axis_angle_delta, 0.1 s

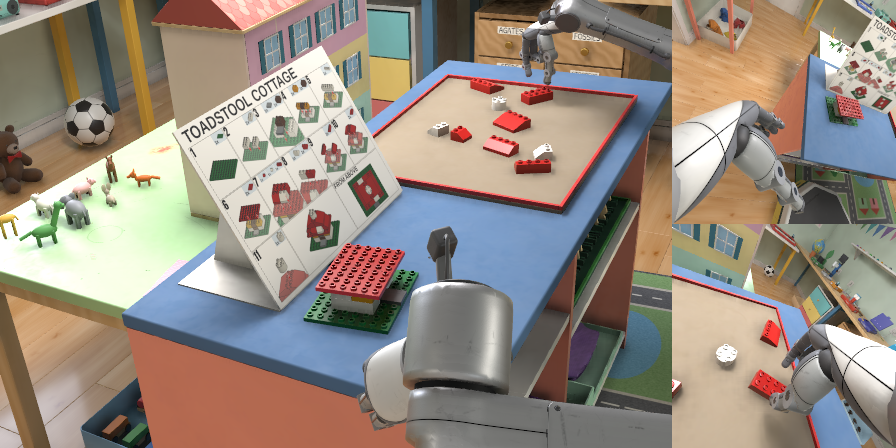R 193 -823 69, 0 0 -100, 36 -93 0, 28, tips 14 20 134, 17 82 135, 6 47 80, -11 43 72. L 603 298 176, -53 -63 -57, -83 25 50, 104, tips 9 10 133, 25 -112 135, 6 -113 135, -11 -113 131. Base. Camera 719 974 716, -3 -88 -48, -100 7 -7

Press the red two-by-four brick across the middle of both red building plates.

right position: 0.0 0.0 -0.6; rotation: -0.40 0.39 -0.83 0.3; gripper: 2.9; thumb: 0.0 0.0 0.0; index: 0.0 -0.1 0.0; middle: 0.0 -0.1 0.0; ring: 0.0 0.0 0.0
base: 0.0 0.0 0.0
